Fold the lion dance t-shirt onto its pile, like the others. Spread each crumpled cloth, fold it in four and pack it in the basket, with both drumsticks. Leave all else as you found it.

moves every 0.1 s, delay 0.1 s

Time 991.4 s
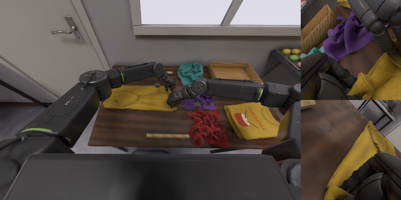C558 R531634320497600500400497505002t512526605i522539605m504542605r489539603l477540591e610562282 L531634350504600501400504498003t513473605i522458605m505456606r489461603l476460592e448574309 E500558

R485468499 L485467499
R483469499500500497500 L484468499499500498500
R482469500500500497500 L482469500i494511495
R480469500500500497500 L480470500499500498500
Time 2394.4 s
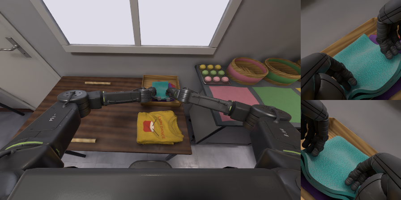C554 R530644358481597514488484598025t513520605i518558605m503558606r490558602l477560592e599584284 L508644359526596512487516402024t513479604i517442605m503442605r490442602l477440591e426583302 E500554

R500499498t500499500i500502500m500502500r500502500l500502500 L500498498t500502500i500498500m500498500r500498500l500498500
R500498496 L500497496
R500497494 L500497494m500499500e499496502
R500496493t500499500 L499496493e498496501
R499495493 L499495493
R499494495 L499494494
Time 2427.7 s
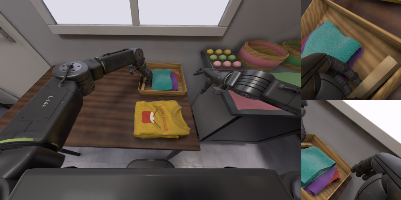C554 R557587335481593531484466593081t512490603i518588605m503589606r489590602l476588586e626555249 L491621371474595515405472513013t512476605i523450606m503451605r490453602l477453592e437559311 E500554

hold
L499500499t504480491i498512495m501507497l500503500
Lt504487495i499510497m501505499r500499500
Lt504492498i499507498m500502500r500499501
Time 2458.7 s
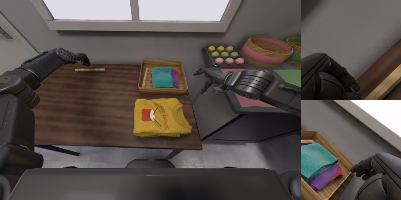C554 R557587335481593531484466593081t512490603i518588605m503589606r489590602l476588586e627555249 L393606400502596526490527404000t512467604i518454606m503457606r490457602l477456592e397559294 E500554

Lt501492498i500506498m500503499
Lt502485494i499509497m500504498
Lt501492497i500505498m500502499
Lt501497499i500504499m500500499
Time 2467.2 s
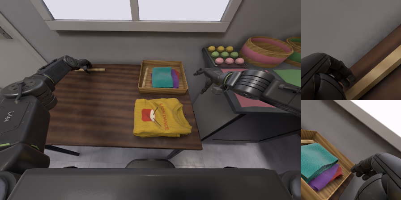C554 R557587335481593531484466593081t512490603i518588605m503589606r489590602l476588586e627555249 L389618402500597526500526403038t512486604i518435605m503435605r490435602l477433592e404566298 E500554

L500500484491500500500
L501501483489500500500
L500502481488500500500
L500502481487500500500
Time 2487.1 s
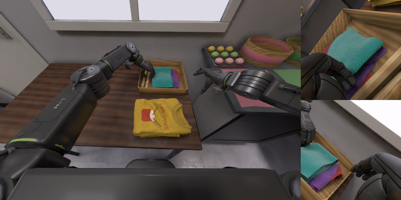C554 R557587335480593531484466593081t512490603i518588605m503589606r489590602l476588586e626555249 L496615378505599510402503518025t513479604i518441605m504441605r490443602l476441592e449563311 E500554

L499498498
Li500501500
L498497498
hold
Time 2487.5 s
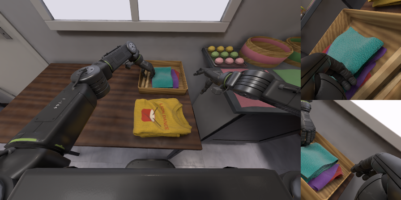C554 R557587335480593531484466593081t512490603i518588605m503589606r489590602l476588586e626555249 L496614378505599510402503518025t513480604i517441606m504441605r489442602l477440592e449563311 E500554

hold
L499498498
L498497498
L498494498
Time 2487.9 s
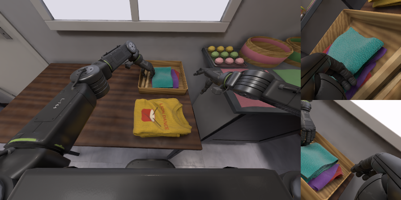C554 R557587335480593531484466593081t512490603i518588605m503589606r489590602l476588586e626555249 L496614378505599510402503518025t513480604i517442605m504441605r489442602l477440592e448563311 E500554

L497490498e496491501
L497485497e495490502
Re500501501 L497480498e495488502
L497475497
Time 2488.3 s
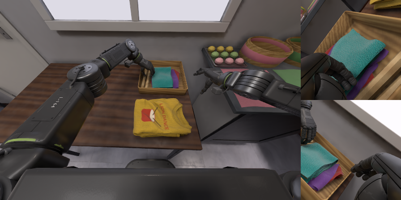C554 R557587335481593531484466593081t512490603i518588605m503589606r489590602l476588586e626555249 L495611378505599510402503518025t513480604i517442605m504441605r489442602l477440592e447562311 E500554

L497470497
L497468496
L497475496
L498484497
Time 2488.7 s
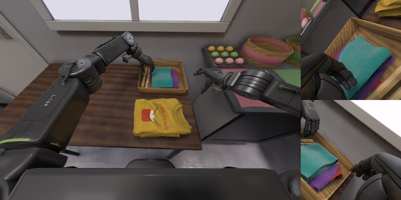C554 R557587335480593531484466593081t512490603i518588605m503589606r489590602l476588586e626555249 L495603377505599510402503518025t513480604i517442605m504441605r489442602l477440592e444557311 E500554

hold
hold
hold
hold
hold
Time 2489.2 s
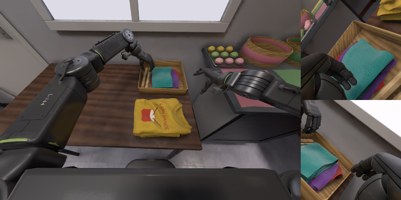C554 R557587335480593531484466593081t512490603i518588605m503589606r489590602l476588586e626555249 L495600377505599510402503518025t513480604i517442605m504441605r489442602l477440592e442555311 E500554

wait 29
L493492496500497500500t500505500i500494500m500495500r500494500l500494500
L486485494499494499500t500511500i500488500m500489500r500489500l501491500
L479477491499491498500t500516500i500484500m500485500r500485500l501488500
Re500502501 L474472489499489498500t500518500i500483500m500483500r500483500l500484497e453486492
L472472487500487497500t500517500i500486500m500482500r500482500l499484495e449484489
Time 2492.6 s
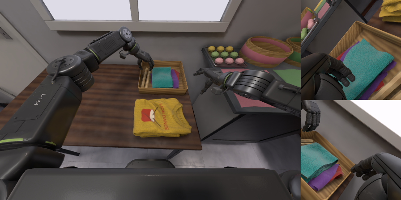C554 R557587335480593531484466593081t512490603i518588605m503589606r489590602l476588586e626555249 L492597376505599510401504513045t513489605i518431605m503431605r489431602l477430592e436554311 E500554

L470474485500486497500t500516499i500488500m500484500r500484500l499487495
L468480484499484497500
L466486482499483496500i500494499m500496500l500497498
L465491481499482496500
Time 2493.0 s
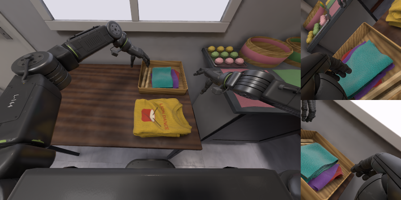C554 R557587335480593531484466593081t512490603i518588605m503589606r489590602l476588586e626555249 L483589373506599511400506499080t513509604i518414605m503411605r489411602l476414587e420549307 E500554

L464493480499481496500
L464494479500480495500
L463495478500480495500
L463496477500479495500e456493464
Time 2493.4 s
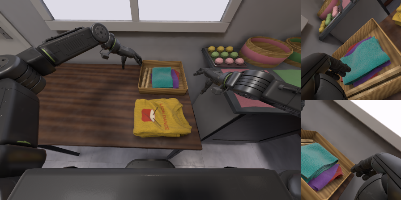C554 R557587335480593531484466593081t512490603i518588605m503589606r489590602l476588586e626555249 L474587368507599512402509482080t513511603i518411604m503410605r489410602l477415587e404548299 E500554

L463496477500479495500
L463496476500478495500
L464496475500478494500
L464497475500478494500
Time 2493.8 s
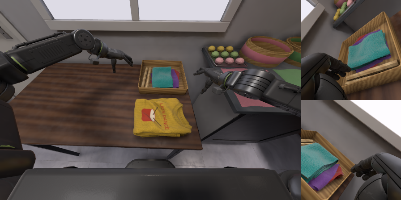C554 R557586335480593531484466593081t512490603i518588605m503589606r489590602l476588586e627555249 L463585362509599514409514461080t513511603i518412604m503410605r489410602l477415587e391546288 E500554

L466497475500478494500
L467498475500479495500
L469498476501479495500
L471498476501480495500
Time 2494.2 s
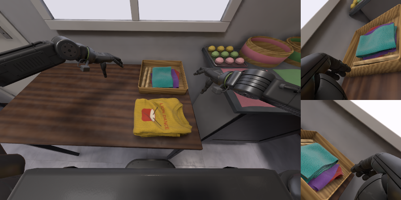C554 R557586335481593531484466593081t512490603i518588605m503589606r489590602l476588586e627555250 L451584354512598517424520439080t513511603i518412604m503410605r489410602l477415587e381545275 E500554

L473498476502481495500
L476498477502482495500
L478499478502483496500
L480499479502484496500
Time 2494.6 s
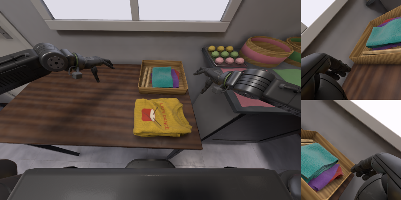C554 R557586335481593531484466593081t512490603i518588605m503589606r489590602l476588586e627555250 L444584348513597521437525426080t513511603i518412604m503410605r489410602l477415587e375547263 E500554

L481500481502485496500
L484500483502487497500
L487500485501489497500
L491499490501492498500
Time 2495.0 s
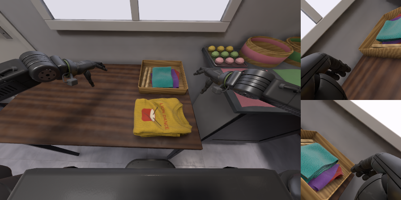C554 R557586335481593531484466593081t512490603i518588605m503589606r489590602l476588586e627555250 L437584342513596526454529416080t513511603i518412604m503410605r489410602l477415587e372549254 E500554

L495499494
hold
hold
hold
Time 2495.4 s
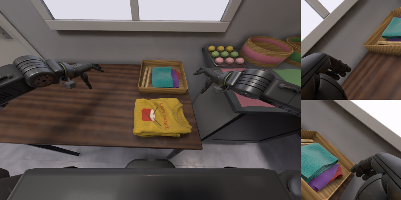C554 R557586335481593531484466593081t512490603i518588605m503589606r489590602l476588586e627555250 L435584340513595528460531414080t513511603i518412604m503410605r489410602l477415587e371550250 E500554

hold
hold
hold
L501500500
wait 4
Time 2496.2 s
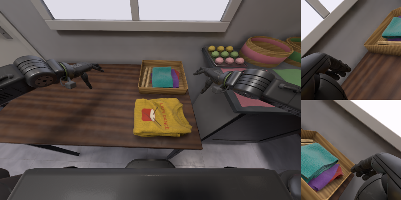C554 R557586335481593531484466593081t512490603i518588605m503589606r489590602l476588586e627555250 L435584340513595528460531414080t513511603i518412604m503410605r489410602l477415587e371550250 E500554

R500498499 L500498499
R500494499e500492501 L500494499e500492501
R500487499e500485501 L500486499e500484501
R500478499e500476501 L500478499e500475501
R500470499e500471501 L500470499e500470501
R500462499e500467501 L500463499e500468501
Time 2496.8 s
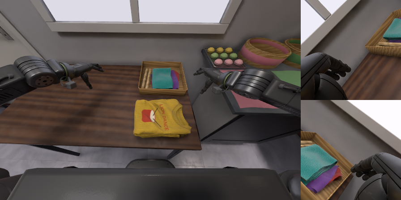C554 R557587335481593531484466593081t512490603i518588605m503589606r489590602l476588586e627554250 L435584340513595528460531414080t513511603i518412604m503410605r489410602l477415587e371549250 E500554

R500461499e500467501 L500461499e500467501
R500464499e500467501 L500464499e500467501
R500467499e500468501 L500466499e500467501
R500467499e500468501 L500467499e500468501
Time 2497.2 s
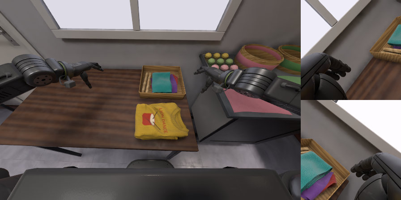C554 R557585335481593531484466593081t512490603i518588605m503589606r489590602l476588586e627555250 L435583340513595528460531414080t513511603i518412604m503410605r489410602l477415587e371550251 E500554

R500468499e500469500 L500467499e500468501
R500468499e500468500 L500468499e500468501
R500468499e500468500 L500468499e500468501
R500469499e500468500 L500470499e500468501
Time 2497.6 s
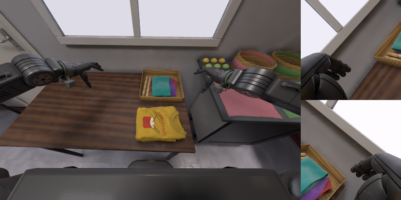C554 R557585335481593531484466593081t512490603i518588605m503589606r489590602l476588586e627554250 L435582340513595528460531414080t513511603i518412604m503410605r489410602l477415587e371549250 E500554

R500475499e500470500 L500475499e500470501
R500483499 L500483499e501479501
hold
hold
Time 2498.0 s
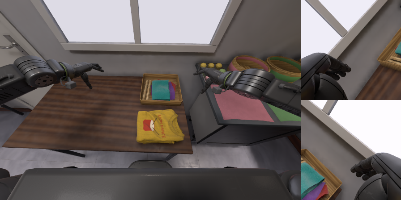C554 R557587335481593531484466593081t512490603i518588605m503589606r489590602l476588586e627555250 L435584340513595528460531414080t513511603i518412604m503410605r489410602l477415587e371550251 E500554

hold
hold
hold
hold
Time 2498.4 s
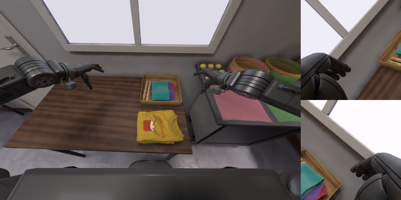C554 R557587335481593531484466593081t512490603i518588605m503589606r489590602l476588586e627555250 L435584340513595528460531414080t513511603i518412604m503410605r489410602l477415587e371550250 E500554

hold
hold
hold
hold
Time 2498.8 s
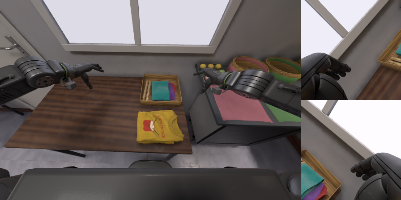C554 R557587335481593531484466593081t512490603i518588605m503589606r489590602l476588586e627555250 L435584340513595528460531414080t513511603i518412604m503410605r489410602l477415587e371550250 E500554

hold
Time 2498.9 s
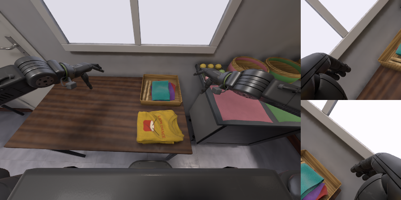C554 R557587335481593531484466593081t512490603i518588605m503589606r489590602l476588586e627555250 L435584340513595528460531414080t513511603i518412604m503410605r489410602l477415587e371550250 E500554

hold
hold
hold
hold
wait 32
done
